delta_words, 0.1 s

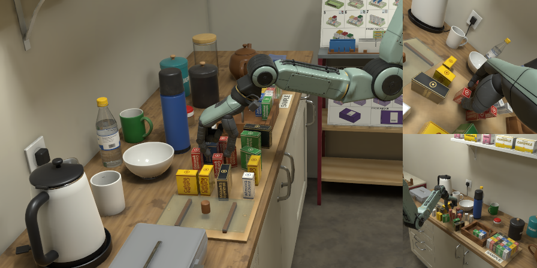R -15 689 1352, -4 100 1, -98 -4 18, 20, tips 19 29 148, 20 83 150, 8 52 89, -14 48 80. Camera 776, -4 42 91, 100 9 0

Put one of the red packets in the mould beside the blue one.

R down 7 tipaway 0 close 5t500504500i500497500m500500501r500500501
